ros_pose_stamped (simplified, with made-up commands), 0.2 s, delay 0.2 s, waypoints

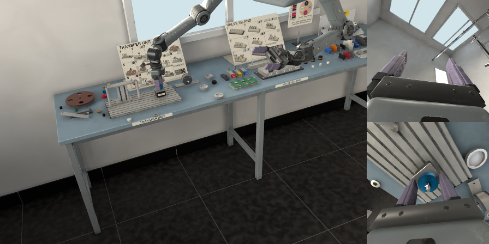R 574 -394 906, 0 0 -100, -70 -71 0, 53. L 423 290 1241, 96 -6 28, 18 90 -40, 94. Base. Camera 1478 1294 1871, -44 -71 -55, -81 57 -9
right_pose: {position: {x: 0.5743, y: -0.3942, z: 0.9062}, orientation: {x: -0.925, y: 0.379, z: 0.002, w: 0.000}}
right_gripper: {position: 0.0528}
left_pose: {position: {x: 0.4225, y: 0.2900, z: 1.2412}, orientation: {x: -0.109, y: 0.591, z: -0.197, w: 0.774}}
left_gripper: {position: 0.0940}
base: {forward: 0.0000, left: 0.0000, turn_left: 0.000}

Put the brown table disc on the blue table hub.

right_pose: {position: {x: 0.5764, y: -0.3942, z: 0.9291}, orientation: {x: -0.923, y: 0.384, z: 0.002, w: 0.001}}
left_pose: {position: {x: 0.4226, y: 0.2899, z: 1.2409}, orientation: {x: -0.109, y: 0.591, z: -0.197, w: 0.774}}
base: {forward: -0.0002, left: 0.0000, turn_left: 0.000}
